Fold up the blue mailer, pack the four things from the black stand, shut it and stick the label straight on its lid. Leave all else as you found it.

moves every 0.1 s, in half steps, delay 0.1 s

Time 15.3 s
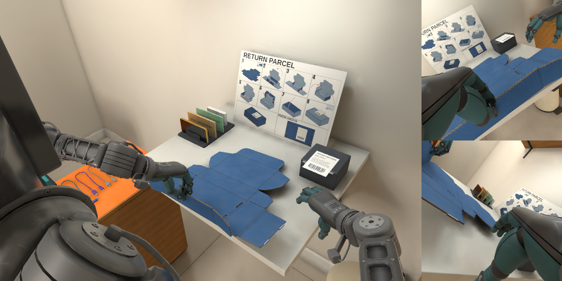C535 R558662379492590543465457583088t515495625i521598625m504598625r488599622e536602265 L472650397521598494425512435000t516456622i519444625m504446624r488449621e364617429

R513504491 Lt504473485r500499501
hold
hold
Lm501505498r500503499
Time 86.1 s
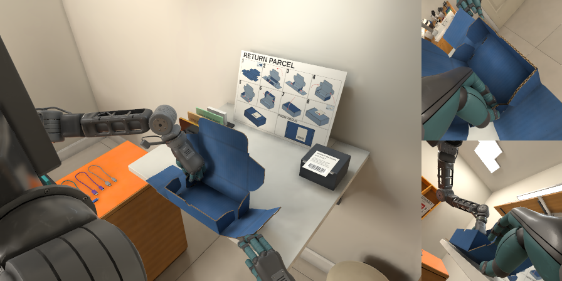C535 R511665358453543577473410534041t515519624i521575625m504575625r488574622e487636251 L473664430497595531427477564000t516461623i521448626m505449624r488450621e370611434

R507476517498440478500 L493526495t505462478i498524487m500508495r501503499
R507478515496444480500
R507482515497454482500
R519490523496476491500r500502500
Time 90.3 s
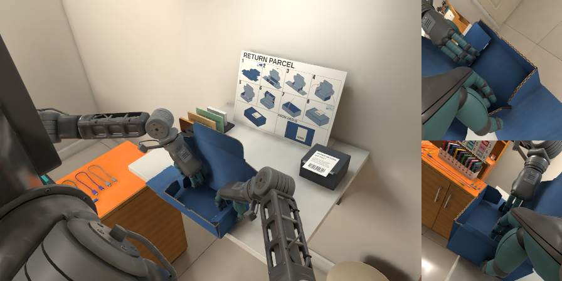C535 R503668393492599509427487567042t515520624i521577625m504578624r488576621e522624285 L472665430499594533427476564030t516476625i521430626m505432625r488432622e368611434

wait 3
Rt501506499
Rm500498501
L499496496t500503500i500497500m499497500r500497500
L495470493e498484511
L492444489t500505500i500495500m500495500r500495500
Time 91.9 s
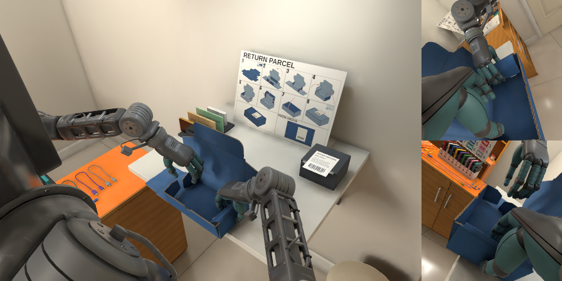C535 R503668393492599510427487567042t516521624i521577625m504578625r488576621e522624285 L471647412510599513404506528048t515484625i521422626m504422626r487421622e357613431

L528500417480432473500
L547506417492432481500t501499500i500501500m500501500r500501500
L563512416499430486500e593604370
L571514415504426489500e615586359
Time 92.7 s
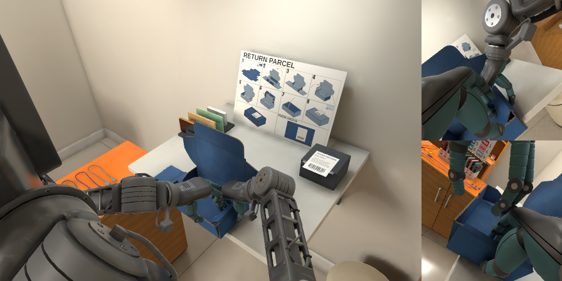C535 R503668393492599509427487567042t516521624i521577625m504578625r488576621e522624285 L491650380524595521428532438048t515485625i521422626m504422626r487421622e381644385

L525530501
L510520508
hold
hold
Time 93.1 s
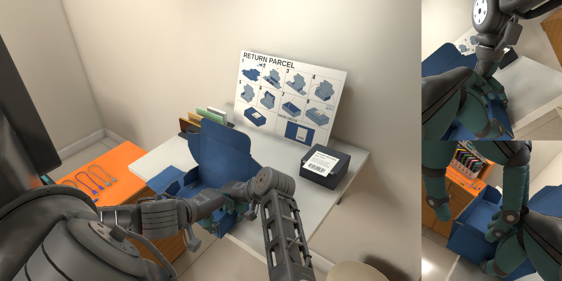C535 R503668393491599509427487567042t516521624i521577625m504578625r488576621e522624285 L497654378523594526438534430047t515485625i521422626m504423626r487421622e388644378

hold
L500516500
L500526500
L498534500
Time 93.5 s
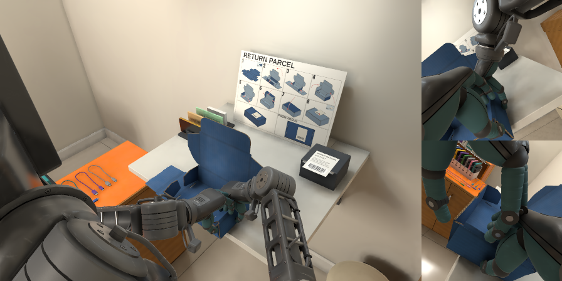C535 R503668393491599509427487567042t516521624i521577625m504578625r488576621e522624286 L497655378523594526438535430047t515485625i521422626m504423626r487421622e388644378

R500516492 L498534500
L496536503m500499500
Rr499498500 L496542503
R499518496495498495500 L494542503
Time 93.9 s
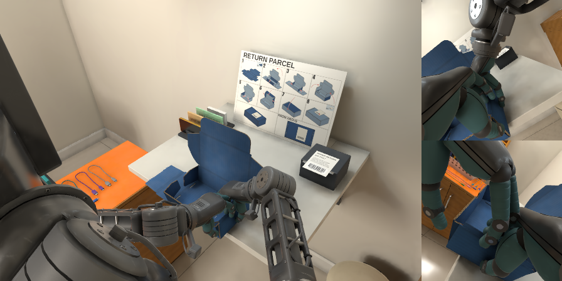C535 R503668393491599509427487567042t516521624i521577625m504578625r488576621e522624286 L498658378525593527438537431048t515485625i521422626m504422623r487421622e386644378

R500518498492498491500
R502520498492498489500 Lm501502504
R504520497494498491500 L496536503m501502506
R507520495494496491500t499506499i499496500m500497500r500499500
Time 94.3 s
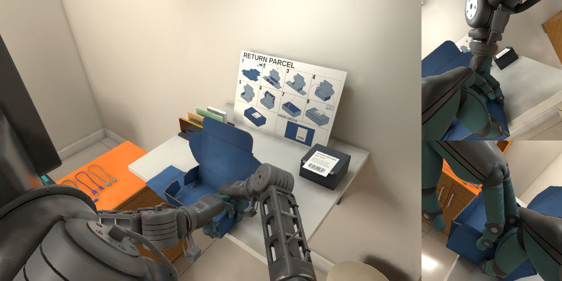C535 R503668393493600506426491567042t517520624i522577625m504578625r487575621e523623288 L498659378526592529439539431049t515485625i521422626m504420621r487421622e386644378

R509520492 Lm501503507
R509520492495498495500
R512520489496498499500 Lm500502507
R514520487498496500500 Lm500501507
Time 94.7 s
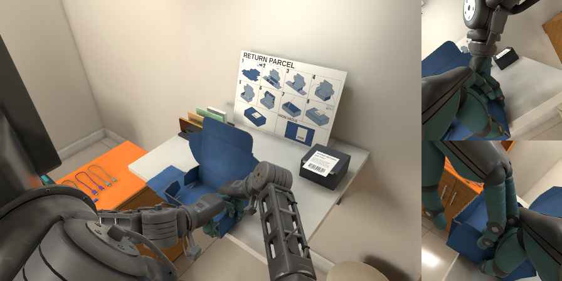C535 R504668393495600505424493565042t517521624i521577625m504577625r487575621e523623289 L498658378526592529439539431048t515485625i521422626m504422623r487421622e386644378

R514520487500496502500 L496538499
R516520487503496504500 L494528499
R515518485503496506500r500499500 L496514501m500499506
R514518487 L498502502
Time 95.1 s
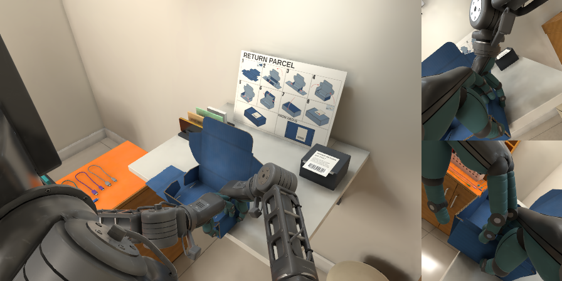C535 R504668393491599508422488562041t517523624i521580625m504579625r487576621e523623288 L498657378526592529439539431047t515485625i521422626m505423626r487421622e386644378

Rr500499500 L498494502m499499503e509496506
L498494502m498497502
R506516491t499503500m500496500 L500496500m499499499
Ri500494500 Lm500499497
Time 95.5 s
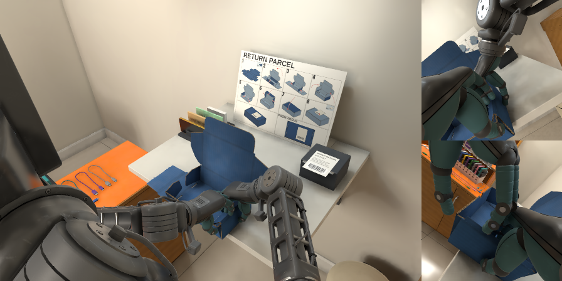C535 R506669392490599509422486561041t516523624i521580625m504579625r487577621e523623287 L497656379523594526438535430048t515485625i521422626m504422630r487421622e387644379

Lm500500496
Lm500501497
Lm500501498
Lm500500499
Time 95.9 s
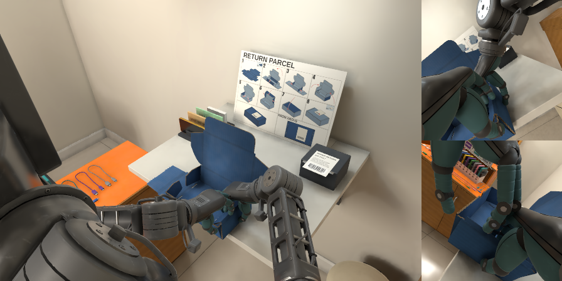C535 R506668392490599509422486561041t516524624i521580625m504579625r487577622e523623287 L497655378523594525437534430048t515485625i521422626m504422625r487421622e388644379

hold
L502500498
hold
L502500498
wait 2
R501514494t500502500i500497500m500498500 L495500497502510498500t500502500i500498500m500497500r500498500
R499510494t500499500i500499500m500499500 L491498496505522495500t500504500i500496500m500494500r500496500
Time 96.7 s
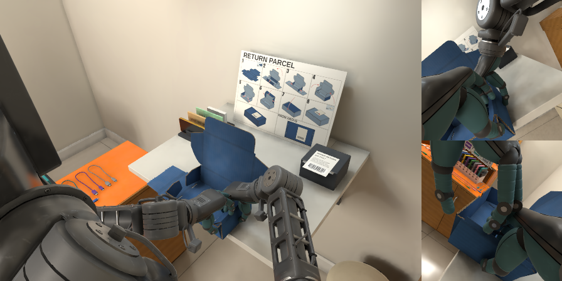C535 R506668392490599509422486561041t516524624i521580625m504579625r487577622e523623287 L497655378523594525437534430048t515485625i521422626m504422625r487421622e388644378

R497510496498500500500i500501500m500501500r500501500 L487498496505528493500m500495500
R497510496500500500500 L487498496504530491500t500505500i500495500m500495500r500495500
R499508496 L487498496504530491500m500498500
R499504496500500500500t499500500i500499500m500499500 L487498498505530493500t500504500i500496500m500497500r500496500
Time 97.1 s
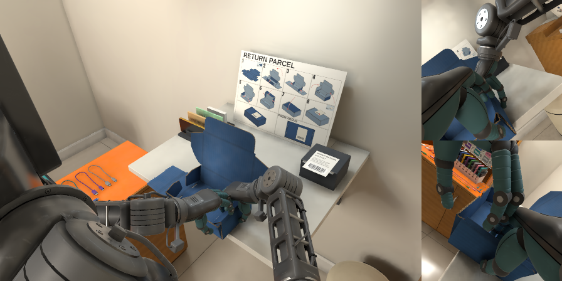C535 R506669392490599510422486561044t516522624i521582625m504581625r487578621e523623287 L496654378533592523427540445058t515489625i521417626m504416625r487416622e381644385

R500496498503502506500t499504499i500496500m500498500r501499500 L490498500505528493500
R500488500504506509500t500506499i500495500m500497500 L492500500505524495500
R500482502506508511500 L496510501501516496500
R501478504506508511500t501507499i500496500r500499500 L503516506
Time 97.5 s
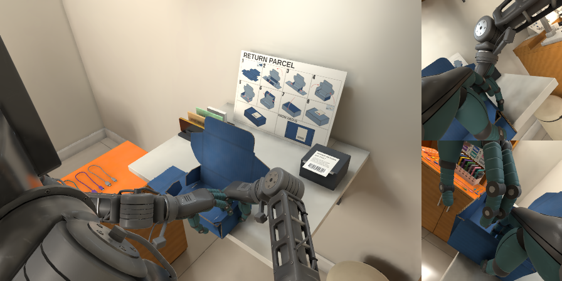C535 R505667392486598512424482563042t515523624i521580625m504580625r488577622e523624286 L494654377540589520420545461063t515492625i521414626m504414625r487413622e373641394

R501486504505506507500t501508499i500496500m500497500 L504514507500502500500
Rt501509498i500495499m500497499r500499500
Rt501509498i500494499m500496499r500498500
Rt501510498i500493499m500495499
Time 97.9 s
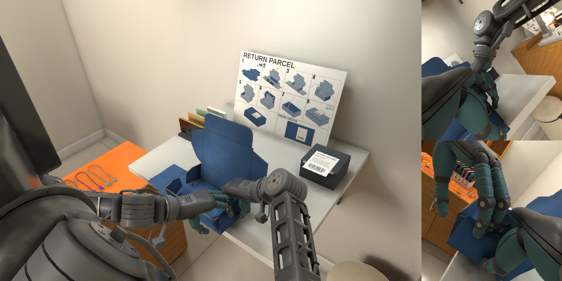C535 R505665393483597516428477565038t516526624i521579625m504578625r488576622e522624284 L494656378541589519419545462064t515492625i521414626m504414625r487413622e372641396

Rt500507499i500495500m500497500
Rt500504499i500496500m500498500
R500500502t500502500i500498500m500499500 L502500500
R501498504t500501500 L502500502
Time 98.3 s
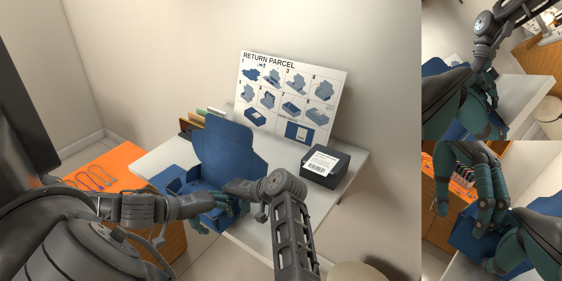C535 R505665393483597516428477565037t516526624i521578625m504577625r488575622e522624284 L494656378541589519419545462064t515492625i521414626m504414625r487413622e372641395

Rt500501500i500499500
Rt500501500i499500500m501500500
Rt500501500
hold
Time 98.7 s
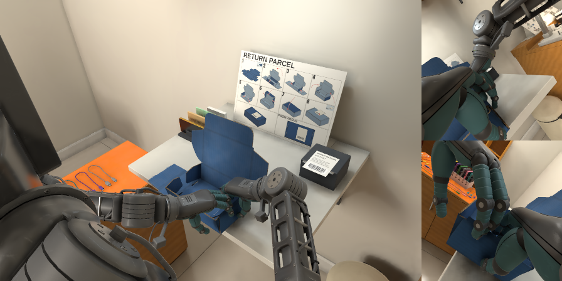C535 R505664393483597516428477565039t516524624i521578625m504578625r488575622e522624285 L495656378541589519419545462064t515492625i521414626m504414625r487413622e372641396

Rt500501500
Rt500501500i501500500m499500500
R500502500500500502500
R498506502503502504500t500501500i499500500m501500500 L498500502
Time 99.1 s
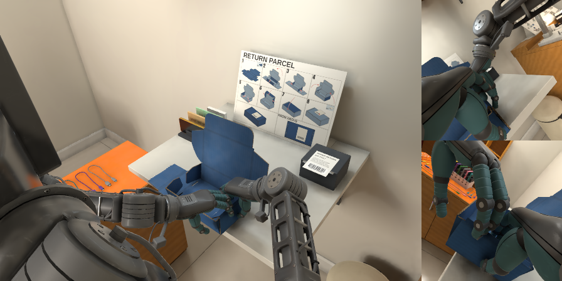C535 R505664393483597516427477565041t516523625i521579625m504578625r488575622e522624285 L495656378541589519419545462064t515492625i521414626m504414625r487413622e372641396

R498508502505502503500t500498500i499502500m501502500r500502500 L497498505500502500500
R497510505505502505500r500503500 L497498505
R497510505505502505500r500502500 L499498504500504500500i500501500m500501500r500501500
R497510505503504506500t500499500i500502500m500502500r500502500 L499498504e499494515
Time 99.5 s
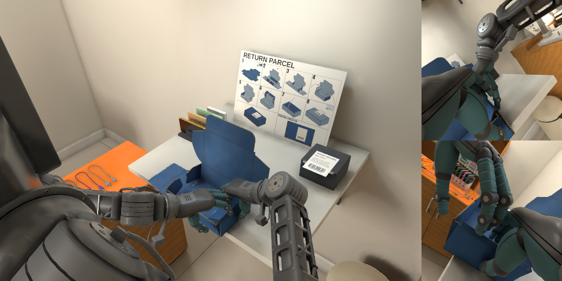C535 R505666394480596519429472565046t516520625i520581625m505580625r488577622e521625284 L494656379541589519419545463064t515492625i521414626m504414625r487413622e371640396

R498508502503502504500 L499504504t500497500r500504500
L501516504t501485499i500507500m500504500
Rt500501499m500501500r500501500 L505522503t500496500i500504500m500505500r500505500
L507518503t500497500i500504500m500505500r500504500
